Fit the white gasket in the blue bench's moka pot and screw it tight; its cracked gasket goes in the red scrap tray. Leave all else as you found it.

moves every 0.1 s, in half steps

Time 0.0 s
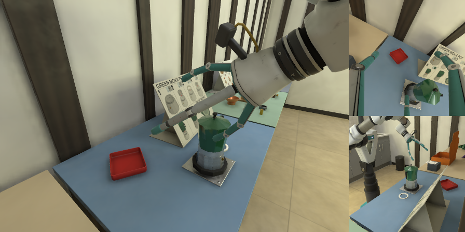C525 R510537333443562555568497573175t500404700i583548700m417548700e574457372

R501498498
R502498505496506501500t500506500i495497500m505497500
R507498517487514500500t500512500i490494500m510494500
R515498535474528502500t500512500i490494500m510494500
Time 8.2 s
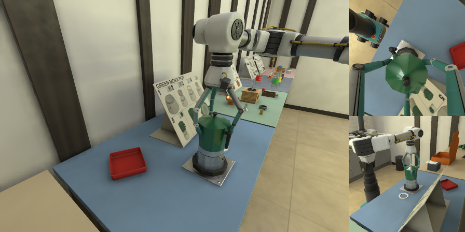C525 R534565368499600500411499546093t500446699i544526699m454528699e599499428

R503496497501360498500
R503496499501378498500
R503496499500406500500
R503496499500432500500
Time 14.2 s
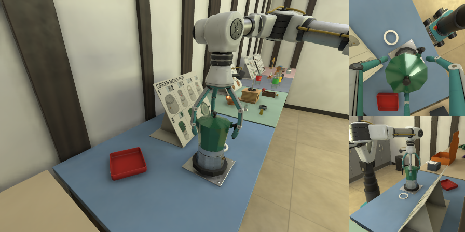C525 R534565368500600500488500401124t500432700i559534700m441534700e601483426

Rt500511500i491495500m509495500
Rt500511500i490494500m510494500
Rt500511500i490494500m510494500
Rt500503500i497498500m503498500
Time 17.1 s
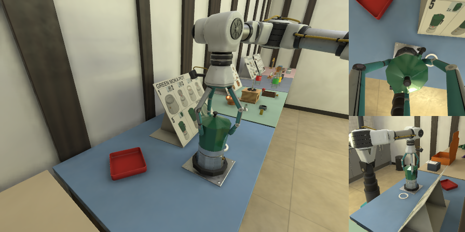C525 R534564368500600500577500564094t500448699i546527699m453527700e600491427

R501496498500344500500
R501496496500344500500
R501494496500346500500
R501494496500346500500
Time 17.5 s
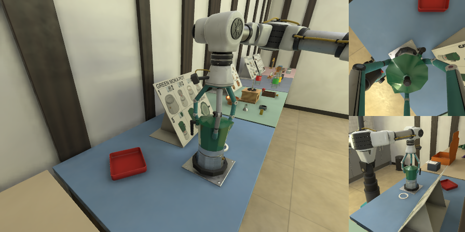C525 R534564368500600501502499600094t500448699i546527700m453527700e600492427

R501494496500346500500e501512503
R501494496500344500500
R501494498500344500500t500520498m529485495
R501494498500344500500
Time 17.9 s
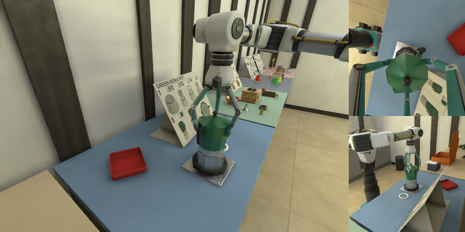C525 R534564368500600500426500568094t500448699i546527700m453527700e600494428

R501494498501348498500e501510503
R501494496501360498500m531485495
R499496496501380498500
R499496496500406500500
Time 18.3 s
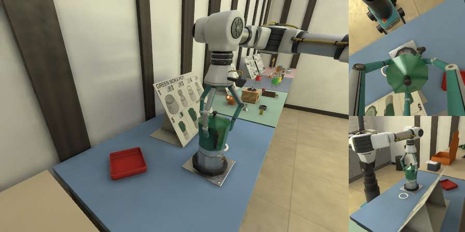C525 R534564368500600500400500500094t500448699i547527700m454528700e599496428

R501496498500432500500
R501492496500458500500i471485495m529484495
R501488496
R501482496
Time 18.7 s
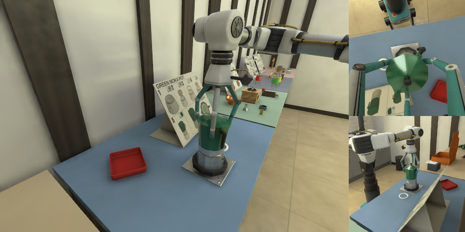C525 R534564368500600500403500476094t500448699i547527700m454528700e599496427

R501476496
R501476498
R501480498
R501484498
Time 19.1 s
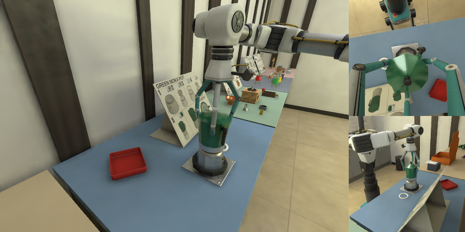C525 R534560368500600500403500476094t500448699i547527700m454528700e599495427

hold
Ri471486495
hold
hold
R501468496
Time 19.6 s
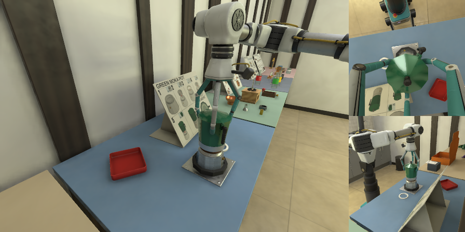C525 R534560368500600500403500476094t500448699i546528700m453528700e599495427

R500444487e496472492
R491446452e474470476
R482468413e449476457
R472502380e424496438
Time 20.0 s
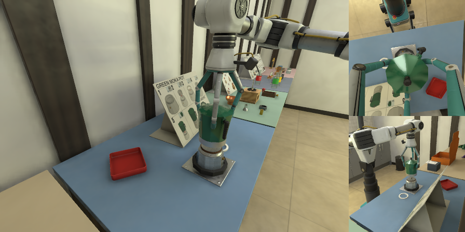C525 R533553363500600500403500476094t500448699i546528700m453528700e596491424

R467526364e416506426
R467542357e414516419
R470552360e419522417
R473570372e426534419
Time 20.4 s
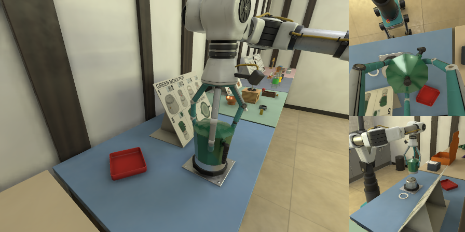C525 R527559341501600500403501476094t500448699i546528699m453528700e581492411

R477588390e438544428
R484604418
R491606448
R497590471
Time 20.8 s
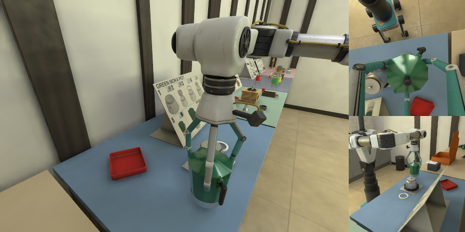C525 R524574327501600501403501476094t500448699i546528699m453528700e572499401

R500566487
R500536494
R501516496
hold
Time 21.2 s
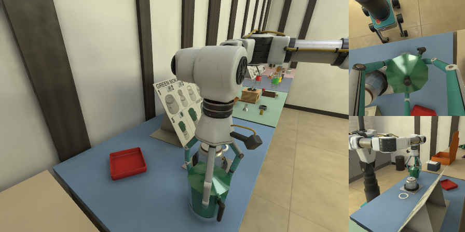C525 R524583325500600500403500476094t500448699i546528699m453528699e572504400

hold
R501500498t500515499i478490497m522488497
Rt500505500i493497500m507496500
Rt500499500i501500500m499500500
Rt500499500i501500500m499501500
Rt500498500i501501500m499501500
Rt500498500i502501500m499501500
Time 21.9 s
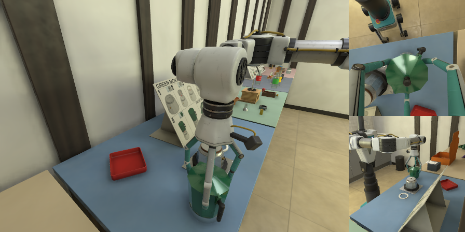C525 R524583325500600500403500476099t500445699i548529699m451529700e572504400

R501498498t500493500i505503500m496503500
Rt500489500i509505500m491505500
Rt500488500i509505500m490505500
Rm494503500
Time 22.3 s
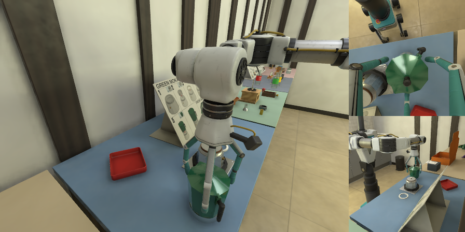C525 R524583325500600500403500476122t500433699i558534700m442534700e572504400

hold
Ri501500500
R501494498
R501476498
R501452496
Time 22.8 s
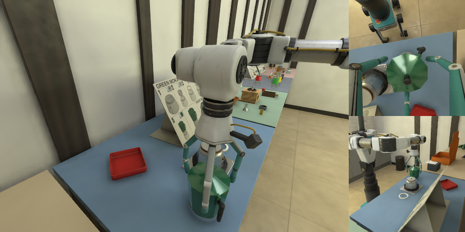C525 R524583325500600500403500476124t500431699i559534699m441534700e572504400

R501420496
R503398499
R506396519
R511408540
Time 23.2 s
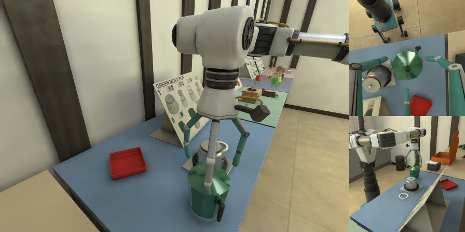C525 R524567327500600500403500476124t500431699i559534699m441534700e572497400

R514438556
R516466558
R513486543
hold
